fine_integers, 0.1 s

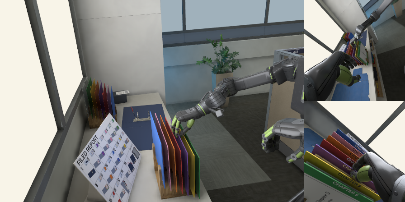R 624 -126 240, 40 0 -92, 92 1 40, 0, tips 15 40 124, 21 52 125, 4 53 124, -13 53 123, -28 52 110. L 441 274 391, 9 -23 -97, -34 91 -25, 29, tips 15 -25 124, 21 -69 125, 4 -69 125, -12 -70 122, -27 -72 109. Base. Camera 834 740 775, -11 -92 -38, -99 15 -7
62447,-12582,24048,19809,20107,4159,0,1472,3987,12447,2070,5200,12548,386,5285,12441,-1298,5295,12267,-2778,5179,10956,44143,27390,39122,-5404,30230,-3834,2929,1482,-2474,12447,2098,-6900,12541,406,-6906,12522,-1241,-6962,12167,-2726,-7158,10927,0,0,0

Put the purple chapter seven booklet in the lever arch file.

62801,-12634,26473,20049,20526,3674,11,2080,8156,9978,1907,2940,11355,497,4561,12051,-1145,4450,11891,-2660,4857,10823,44180,27398,39120,-5403,30223,-3827,2891,1475,-2483,12449,2094,-6812,12557,409,-6942,12525,-1244,-7030,12173,-2719,-7142,10926,17,-22,-2
